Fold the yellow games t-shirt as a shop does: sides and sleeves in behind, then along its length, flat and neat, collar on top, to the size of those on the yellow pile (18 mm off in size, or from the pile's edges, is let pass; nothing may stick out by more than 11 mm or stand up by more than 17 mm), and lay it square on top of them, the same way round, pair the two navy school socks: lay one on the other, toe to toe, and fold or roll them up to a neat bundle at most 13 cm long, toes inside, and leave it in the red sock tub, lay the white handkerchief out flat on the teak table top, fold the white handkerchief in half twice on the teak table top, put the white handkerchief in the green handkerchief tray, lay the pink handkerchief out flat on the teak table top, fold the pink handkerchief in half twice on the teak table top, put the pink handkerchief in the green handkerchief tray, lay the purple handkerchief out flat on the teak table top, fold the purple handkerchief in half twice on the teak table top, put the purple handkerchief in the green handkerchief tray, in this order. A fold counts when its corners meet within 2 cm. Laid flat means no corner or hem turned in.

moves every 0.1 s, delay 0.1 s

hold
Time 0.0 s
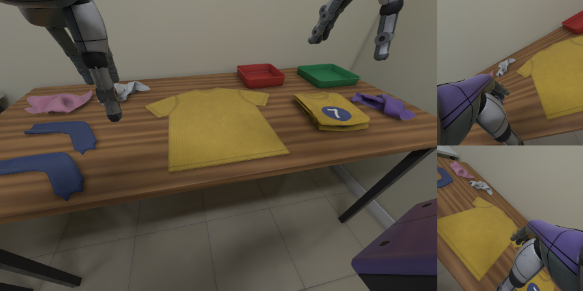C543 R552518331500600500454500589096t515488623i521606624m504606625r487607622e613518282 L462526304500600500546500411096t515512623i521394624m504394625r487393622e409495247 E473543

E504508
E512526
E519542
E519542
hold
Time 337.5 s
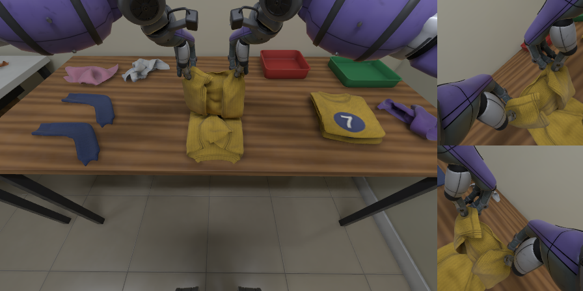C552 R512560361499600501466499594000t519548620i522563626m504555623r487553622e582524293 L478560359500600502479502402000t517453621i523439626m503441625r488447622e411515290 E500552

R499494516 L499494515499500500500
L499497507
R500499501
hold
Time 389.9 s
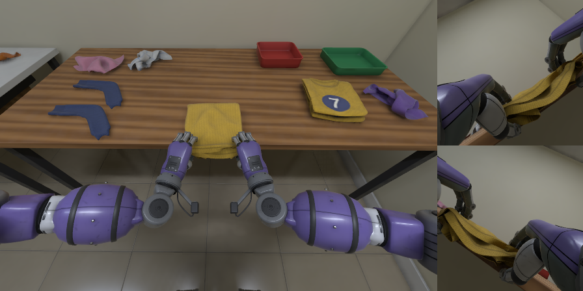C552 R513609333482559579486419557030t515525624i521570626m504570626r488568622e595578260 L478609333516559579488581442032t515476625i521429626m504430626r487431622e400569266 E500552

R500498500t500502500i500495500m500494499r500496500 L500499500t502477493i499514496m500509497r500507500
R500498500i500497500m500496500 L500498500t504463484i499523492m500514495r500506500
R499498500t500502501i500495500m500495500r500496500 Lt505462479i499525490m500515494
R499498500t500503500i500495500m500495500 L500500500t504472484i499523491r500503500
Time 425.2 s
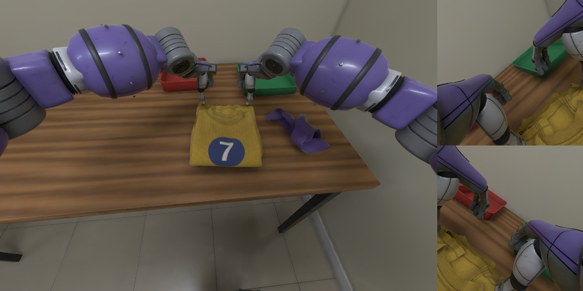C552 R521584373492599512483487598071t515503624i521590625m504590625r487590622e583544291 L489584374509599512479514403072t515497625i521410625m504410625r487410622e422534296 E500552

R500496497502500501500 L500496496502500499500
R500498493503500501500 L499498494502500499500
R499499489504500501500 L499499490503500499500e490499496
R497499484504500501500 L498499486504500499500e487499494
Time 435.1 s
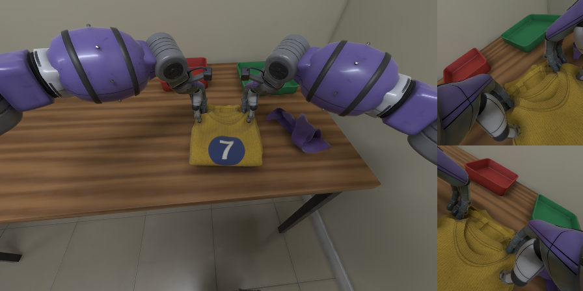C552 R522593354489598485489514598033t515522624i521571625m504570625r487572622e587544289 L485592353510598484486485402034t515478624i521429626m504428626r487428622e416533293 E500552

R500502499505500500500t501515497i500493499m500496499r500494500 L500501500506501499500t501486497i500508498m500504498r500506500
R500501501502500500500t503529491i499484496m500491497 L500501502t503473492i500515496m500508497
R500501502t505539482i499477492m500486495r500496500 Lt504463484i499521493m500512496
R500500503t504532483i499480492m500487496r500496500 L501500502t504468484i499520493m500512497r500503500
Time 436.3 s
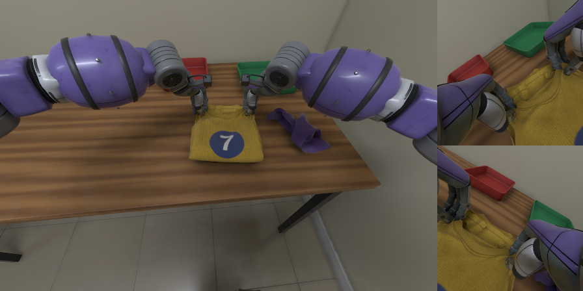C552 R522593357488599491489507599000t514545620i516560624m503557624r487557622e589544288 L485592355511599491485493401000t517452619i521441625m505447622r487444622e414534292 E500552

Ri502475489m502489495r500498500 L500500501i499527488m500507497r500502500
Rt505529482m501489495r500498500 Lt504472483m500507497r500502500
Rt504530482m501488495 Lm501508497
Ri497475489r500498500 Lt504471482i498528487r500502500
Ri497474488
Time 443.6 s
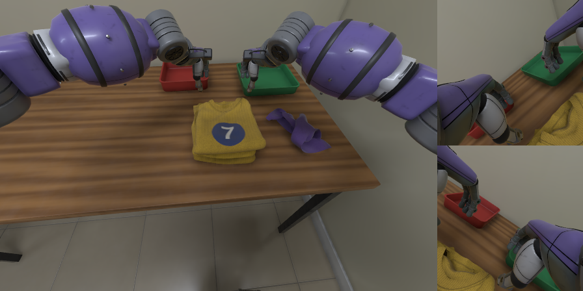C552 R523576376490598515484484597050t515514625i521580625m504580626r487580621e584539291 L485576377510598515483516403050t515486624i521421625m504421625r487420622e420528295 E500552

R503488477490501498500 L497488475490499502500e493486496
R503488474490501499500 L497489472490499502500
R503491474491501499500 L496490473491498501500
R503492476493501499500 L497492475493499501500
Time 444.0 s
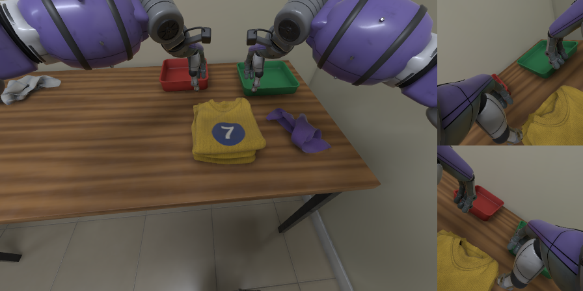C552 R524570366493600501485498599050t515514625i521580625m504580626r487580621e587533290 L484570366507600501485502401050t515486624i521421625m504421625r487420622e418522294 E500552

R502494479494500499500 L498494478494499501500
R501497488496500499500 L499497487
hold
L500501500
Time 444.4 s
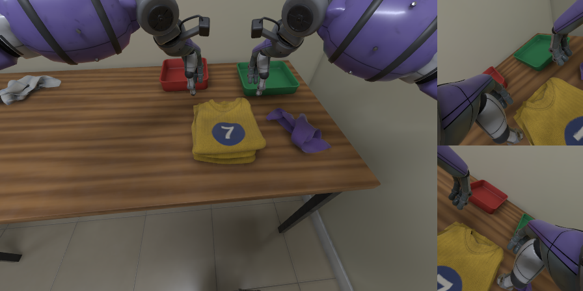C552 R525568357494600493486506599050t515514625i521580625m504580626r487580621e589532289 L483567357506600493486494401050t515486624i521421625m504421625r487420622e414520292 E500552

hold
L500500500
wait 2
R500500499
hold
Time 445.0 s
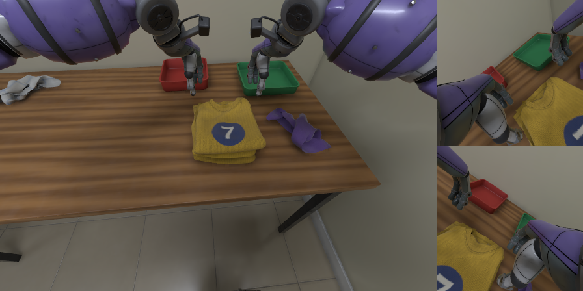C552 R525568357494600493486506599050t515514625i521580625m504580626r487580621e589532289 L483567357506600493486494401050t515486624i521421625m504421625r487420622e414520292 E500552

R500500500
hold
hold
R502500501501496501500 L498501499501504500500
R504501501503493501500t500501500r500499500 L496501497502507499500t500499500r500501500
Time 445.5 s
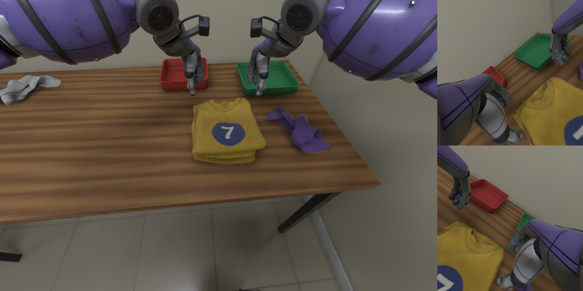C552 R525568357494600493486506599050t515514625i521580625m504580626r487580621e589532289 L483567357506600493486494401050t515486624i521421625m504421625r487420622e414520292 E500552

R506502501504491502500i500499500m500499500 L495502496503509498500m500501500
R506501501504490502500 L496502496504510498500r500501500
R506502502504489502500t500505499i500497500m500498500 L496502497504511498500i500501500
R506503502504488502500t500500499i499500500m500499500r500499500 L496503497505512498500r500501500e486503491
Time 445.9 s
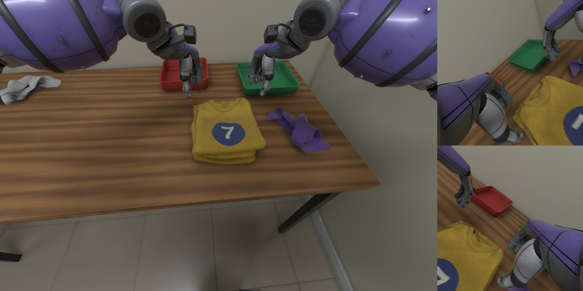C552 R527568358493600498472500596049t515515625i521579625m504579626r487579621e593534286 L481568356508600497472499404049t515485624i521421625m504421625r487421622e410522289 E500552

R505503502505488503500t500500499i500499500 L496504496505512498500t500495500i500503500m500502500
R505503502505487503500t500499500m500499500r500499500 L495504496505513497500t500498500i500502500m500501500r500502500
R505505501505486503500r500499500 L496504496505513497500t500495499i500503499m500502499r500501500
R505505501505486503500t500501501i500499500m500499500r500499500 L497505497505513497500t500499500i500501500m500501500r500501500
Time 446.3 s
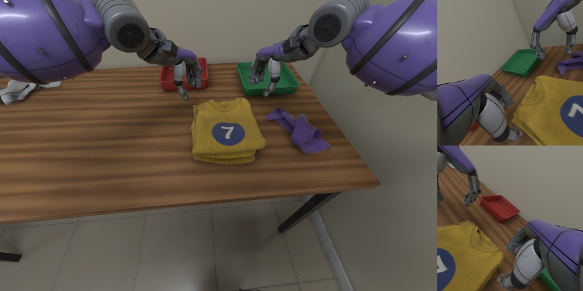C552 R529570359489599503454492589046t515516624i521578625m504578625r487578622e597536283 L479570354511599503455507411044t515482624i521423625m504423625r487422622e404524286 E500552

R504505501506486503500t500504500i500497500m500498500r500499500e507504493 L498505497505514497500t500501500
R504506501506485503500t500501500i500498500m500499500r500498500 L497506497506515497500t500501500r500501500
R504507500505484503500i500499500r500499500 L497507497506516497500t500501500
R503507500505484503500t499500500i500499500m500499500r500499500 L498507497505516497500i500501500r500502500
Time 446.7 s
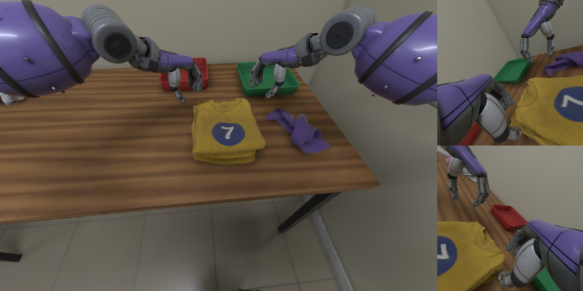C552 R531572359484598508437483575042t515518624i521575625m504576625r487577622e600539280 L478572353516598508437517424043t515482624i521424625m504424625r487423622e399528282 E500552

R503507501506485503500t500501500r500499500 L499507497506516497500m500501500
R502508501506484503500t500499500 L498508498506515497500
R501507500507484503500t500501500r500499500 L498508498506515497500t500495500i500503500m500502500
R501507500506485503500 L500508499506515497500t500499500i500501500m500501500
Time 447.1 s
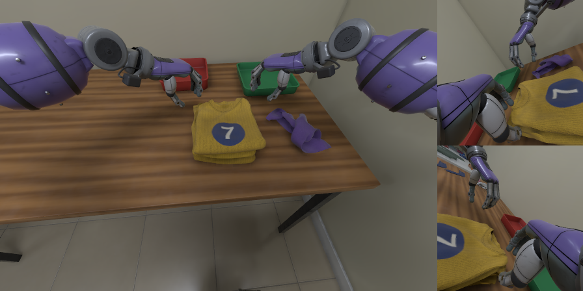C552 R532575360477597512422474557042t515518624i521575625m504575625r487576622e600544279 L478575352523597512423525442042t515482624i521425625m504425625r487424622e397534280 E500552

R501508500505487503500 L500508498505514497500
R500509500503489503500 L501508499504511498500i500499500
R499509500502492503500 L501508500502508498500
R498509500502494503500 L503509499501506497500
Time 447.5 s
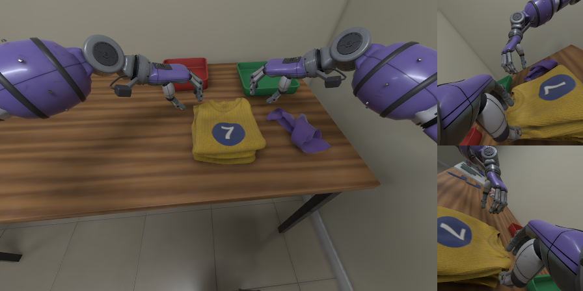C552 R532578359470595513415467540041t515519624i521575625m504575625r487575622e598548279 L479578352529595514415532459040t515481624i521426625m504425625r487424622e397540279 E500552

R497509500501494502500 L503509500501505497500
R496509499501495502500 L504510501501505497500e504507502
R495509499501495502500 L504509501501505497500e505507503
R496510500501496502500 L504509501501504498500
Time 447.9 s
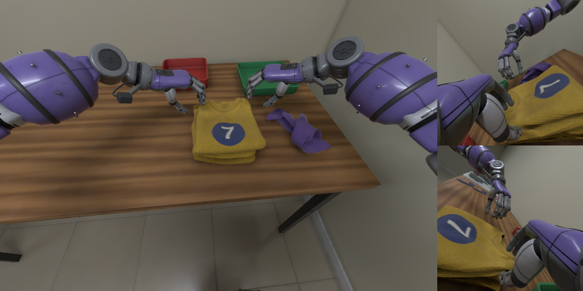C552 R530582359466593513413463533041t515519624i521575625m504575625r487575622e595552280 L480582352534593513413536466040t515481624i521426626m504425625r487424622e399544280 E500552

R495508500500496502500 L505509501501504498500
R495508499500496502500 L505509501501504498500
R496508499501496502500 L504508501501503498500
R496507500501497502500 L504506501500503499500
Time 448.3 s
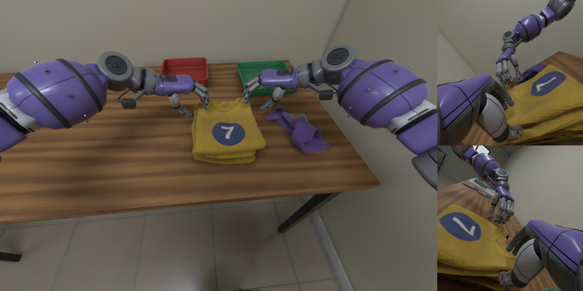C552 R528585359462592511412461527041t515519624i521575625m504575625r487575622e593554281 L482585352538592512413540472040t515481624i521426626m504425625r487424622e402548281 E500552

R497504500 L503504500500502499500
hold
hold
hold
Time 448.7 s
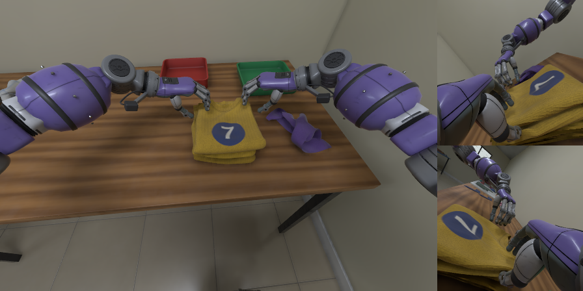C552 R527587359461591511412459525041t515519624i521575625m504575625r487575622e591556282 L483587352539591511413541474040t515481624i521426626m504425625r487424622e403550281 E500552

R499503500499499497500r500499500 L501503500499500503500i500501500r500501500
R498505500499499495500t500505500i500497500m500498500r500498500e498493505 L502505501499500505500r500502500
R497505500499499494500t500502500i500498500 L502505501498500506500t500495500i500503500m500502500
R498504499499499494500t501506499i500496499m500498499r500498500 L502505500498500506500t500498500i500501500r500502500
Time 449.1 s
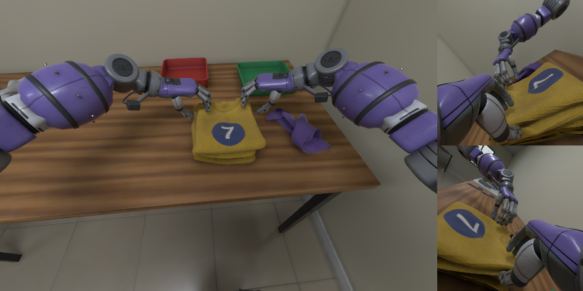C552 R527588359465593509410464524037t515521624i521573625m504574625r487574622e591555283 L483588352535593510411536473040t515481624i521427625m504425625r487426622e404549282 E500552

R497504499498499494500t500499500i500499500m500499500 L503505500498500507500t500495500i500503500
R497505500498498494500t500499500i500501500 L503504501499500507500t501491498i500506499m500503499r500507500
R496504500498498494500t500502500i500499500m500499500 L502504501499500506500t500501500i500501500m500501500r500501500
R497503500499499494500t500501500m500498500r500498500 L502503501498500505500t500502500i500499500m500502500r500501500
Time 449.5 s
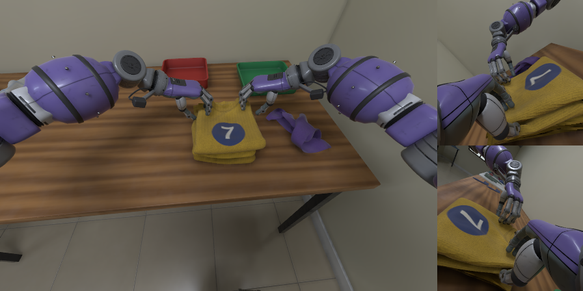C552 R526591359473596506407472523035t515522624i521572625m504573625r487573622e589552285 L484591352526596508408527473028t516473623i521431625m504429625r487430622e406546285 E500552

R497501500499499495500t500505500i500497500 L503502500498500505500i500498500
R497501500499499496500t501514497i500492499m500496499r500494500 L503501500499500504500t500499500i500502500m500502500r500502500
Rt500501500i500498500m500497500r500497500 Lt500494499i500504499r500505500
R498501500t501508498i500495499m500496499r500495500 L501501500t502477494i500513497m500506498
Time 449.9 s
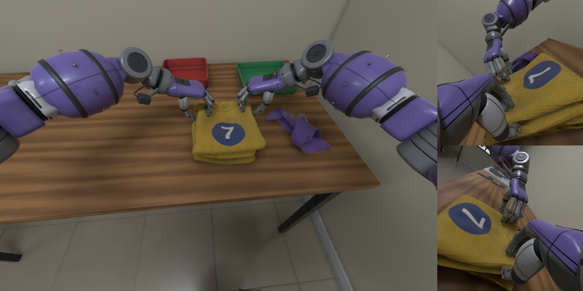C552 R525591358480598504405479522021t516531623i521566625m504569625r487569622e587551287 L485591352520598506406521472030t515476624i521431625m504430625r487430622e408544287 E500552

R498500500t502520493i499488497m500492498r500496500 L502500501t504464485i499521493m500511496r500504500
R497500500t504536483i499479492m500488496r500496500 L503500501t505463482i499522492m500513496r500503500
R497500501t504532483i499480492m500488496r500496500 L503500501t503475487i499517493m500511497r500505500
R497500501t503524487i499483493m500491497r500496500 L503500501i499518493
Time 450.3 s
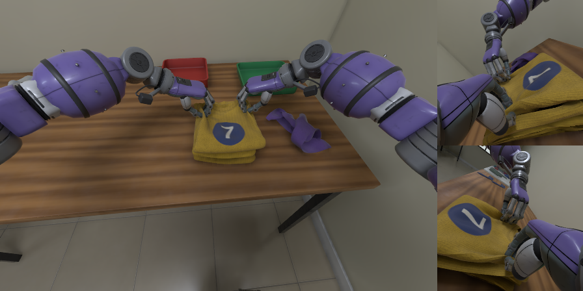C552 R524591358480598505405479522000t517546618i521559623m504561623r487564622e586551287 L486592353520598506406521472001t517456619i520441623m504439622r487436622e409544287 E500552

R497500501t503523487i500481492m501492497r500496500 L503500501t504474486i500521492m501509498r500505500
R496500501t504524486i500479491m501491497r500496500 L502500501t504474485i501522491m501509497r500504500
R496500501t504525485i500478491m501490497r500496500 L502500501t503472483i498524490m501511496r500504500
R497500501i499477490m500489496 L502500501t501471483i491521491m500513495r500504499
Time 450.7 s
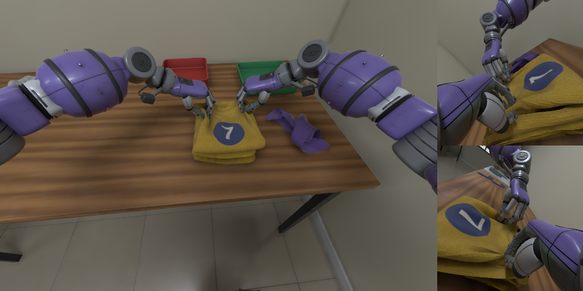C552 R522591359480598505405479522000t516548619i518560624m505559623r487559622e585551288 L487591353520598506406521472000t520456620i529443624m504439624r487441622e410544288 E500552

R498500501t505526484i504477490r500497500 Lt501470482i491521491
Rt506527484i504476490m501489496 L501500500t503469482i493523490m501513495r500503500
Rr500498500 L501500500t503468481i493524489r500503500
R499500500t505528483i502474489r500498500 L501500500i494525488m501513494
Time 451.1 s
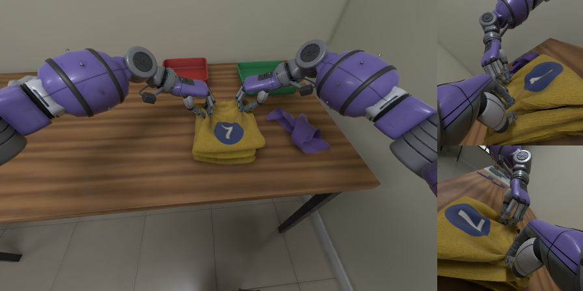C552 R522591359480598505405479522000t516548619i518560625m505557624r487555622e585551288 L487591353520598506406521472000t518456621i525442625m504442625r487445622e410544288 E500552

R498501500t504529482i501473488m500488495r500498500 Lt503467480i496527487m500514494r500503500
Rr500498500
Ri499472487r500498500
Rt503530481m500490495r500498500
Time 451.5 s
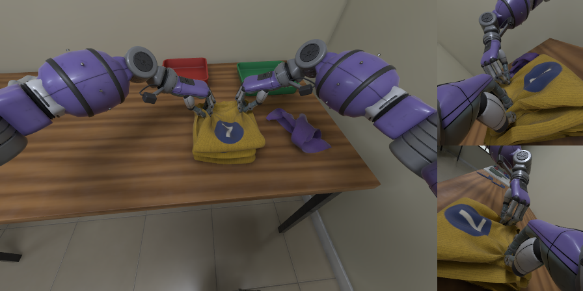C552 R521591359480598505405479522000t518548620i520560626m504554624r487553622e585551288 L488591353520598506406521472000t516456621i520441626m504443625r487448622e410544288 E500552

Li499528486
Ri499471486m501490495 Lt505466479
Rt504530480m501490495r500499500
Lm501514493
hold
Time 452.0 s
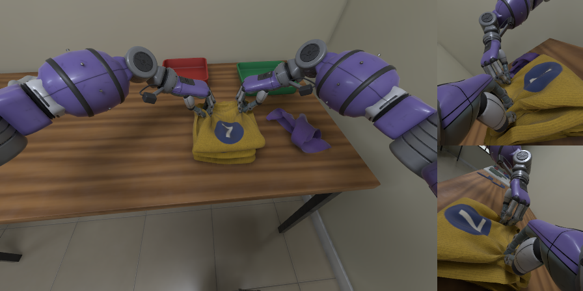C552 R521591359480598505405479522000t518549620i522559626m504552623r487551622e585551288 L488591353520598506406521472000t517456621i521441626m504443625r487448622e410544288 E500552

Rt503530480i497471486r500499500
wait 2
Ri497470486
hold
Rm502493496
Rt503531480
hold
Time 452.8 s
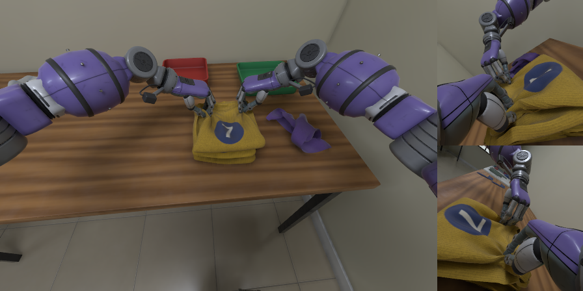C552 R521591359480598505405479522000t518549620i522559626m504550622r487550621e585551288 L488591353520598506406521472000t517456621i521441626m505443625r487448622e410544288 E500552

Rm500492496
hold
hold
hold
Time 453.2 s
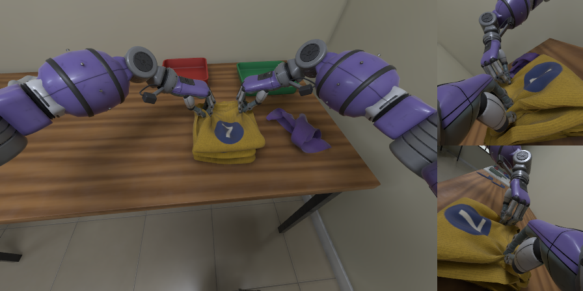C552 R521591359480598505405479522000t518550621i522560627m504549623r487550622e585551288 L488591353520598506406521472000t517456621i521441626m505443625r487448622e410544288 E500552

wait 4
R500498500 L500498500
R500496499 L500496499
R500493498 L499493499
R500492498 L498492499
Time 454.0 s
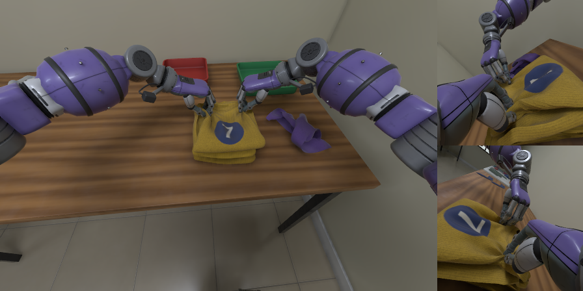C552 R521590359480598504405479522000t518550621i522560627m504549622r487550622e585550288 L488590353520598506406521472000t517456621i521441626m505443625r487448622e410544288 E500552

R500491498 L498491498
R500491498r500499500 L498490498e496490500
R499490498 L498489498e497492500
R499490497 L499490498e497494499
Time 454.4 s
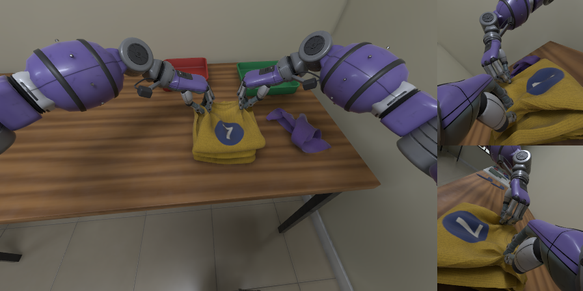C552 R521586358480598505405479522000t518550621i522560627m504549622r487549622e586549288 L487586352520598506406521472000t517456621i521441626m505443625r487448622e409541288 E500552

R500490498 L499491498
R501492498 L499492498
R500493498 L499493499
R500495499 L499494499
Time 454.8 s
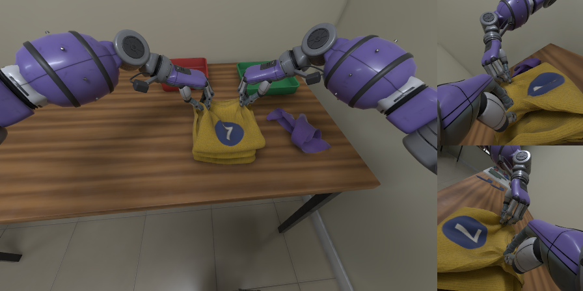C552 R521582357480598505405479522000t518550621i522560627m504549622r487549622e587548288 L486583351520598506406521472000t517456621i521441626m505443625r487448622e408539287 E500552

R500497500
L499499500
hold
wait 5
R500501499503500500500 L500500499502500501500
